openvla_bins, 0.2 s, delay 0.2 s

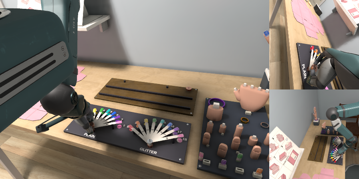R -144 129 626, 32 77 55, -22 -51 83, 8, tips 18 30 106, 18 63 108, 6 43 73. Base. Camera 1273, -9 -82 -56

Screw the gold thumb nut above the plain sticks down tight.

128 128 128 128 128 128 0 128 130 127 128 127 128 128 128 127 128 128 128
